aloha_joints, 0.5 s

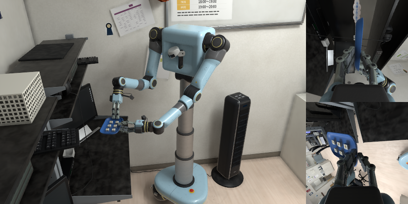R joints 19 -3 97 16 -81 61, 585 -145 400, 55 33 -77, -66 -40 -64, 3. L joints 30 -11 45 91 -51 -18, 629 -69 392, 53 -85 -1, 1 0 100, 14. Torso joints 738. Camera 1476 893 1221, -68 -56 -47, -62 78 -3
[0.516, -0.198, 0.788, 1.593, -0.895, -0.312, 0.14, 0.333, -0.059, 1.685, 0.285, -1.414, 1.066, 0.03, 0.738]

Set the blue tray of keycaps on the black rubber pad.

[0.616, -0.225, 0.970, 1.368, -0.914, 0.041, 0.11, 0.567, -0.041, 1.697, 0.287, -1.642, 1.174, 0.00, 0.738]
